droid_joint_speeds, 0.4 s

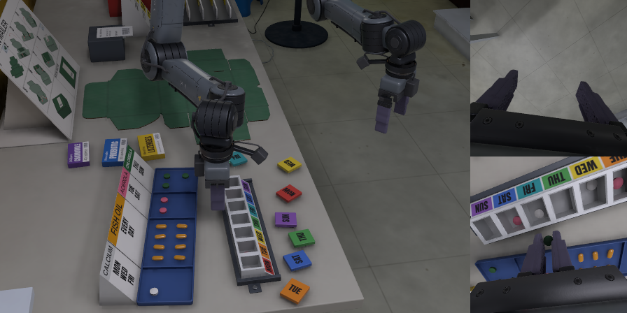R joints -9 7 22 104 47 -104 75, 315 -469 855, -1 0 -100, 62 -78 -1, 15. L joints 22 -10 -34 78 21 -102 15, 492 -17 905, 0 0 -100, 0 100 0, 94. Torso joints 525. Base. Camera 925 -1210 1669, -49 64 -59, 80 61 0

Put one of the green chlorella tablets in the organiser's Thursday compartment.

[0.30, 0.03, -0.09, -0.35, -0.04, 0.10, 0.07, 0.86, 0.00, 0.00, 0.00, 0.00, 0.00, 0.00, 0.00, 0.00, 0.000, 0.000, 0.000, 0.000]
